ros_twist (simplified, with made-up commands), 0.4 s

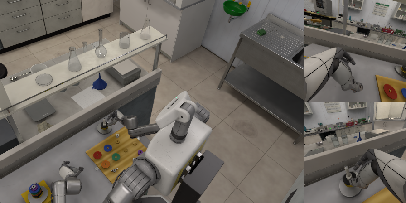R 619 -148 81, 48 46 -75, 69 -72 0, 16, tips 15 28 134, 17 74 135, 6 46 80, -11 44 71. L 520 232 99, 22 -68 -70, -95 -31 0, 45, tips 12 -9 134, 16 -93 136, 7 -47 81, -11 -43 72. Camera -155 612 1523, 35 -58 -74, -77 -63 13

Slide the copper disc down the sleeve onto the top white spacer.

right_twist: {linear: {x: -0.151, y: 0.106, z: 0.025}, angular: {x: 0.00, y: 0.00, z: 0.03}}
right_gripper: {position: 0.035}
right_thumb: {thumb_x: -0.006, thumb_y: -0.032, thumb_z: 0.000}
right_index: {index_x: -0.001, index_y: 0.036, index_z: 0.000}
right_middle: {middle_x: 0.000, middle_y: 0.000, middle_z: 0.000}
right_ring: {ring_x: 0.000, ring_y: 0.000, ring_z: 0.000}
left_twist: {linear: {x: 0.000, y: -0.001, z: 0.000}, angular: {x: 0.00, y: 0.00, z: 0.00}}
left_gripper: {position: 0.044}
left_thumb: {thumb_x: 0.000, thumb_y: 0.000, thumb_z: 0.000}
left_index: {index_x: 0.000, index_y: 0.000, index_z: 0.000}
left_middle: {middle_x: 0.000, middle_y: 0.000, middle_z: 0.000}
left_ring: {ring_x: 0.000, ring_y: 0.000, ring_z: 0.000}
